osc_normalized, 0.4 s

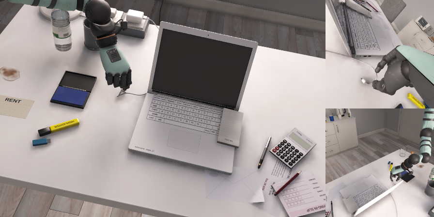R 419 -102 785, -1 -2 -100, 38 -93 2, 9, tips 15 30 124, 22 64 125, 5 43 74, -11 40 66, -27 37 60. Base. Camera 274 -936 1628, 23 63 -74, 97 -22 11

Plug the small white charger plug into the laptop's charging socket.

[0.020, 0.090, -0.048, 0.139, -0.208, -0.087, 0.54, 0.000, -0.034, 0.000, 0.007, 0.039, 0.000, 0.000, 0.000, 0.000, 0.000, 0.000, 0.000, 0.000, 0.000, 0.000, 0.000, 0.000, 0.000]
